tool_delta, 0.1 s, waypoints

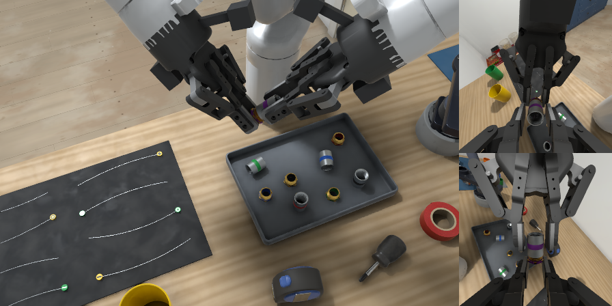R 10 443 338, 63 66 -39, -21 -34 -92, 21. L 58 419 336, -74 66 -8, 15 28 95, 32. Camera 664, -2 85 53, 100 2 0

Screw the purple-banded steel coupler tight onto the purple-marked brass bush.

R500500500499500500479 L499500501500500451500
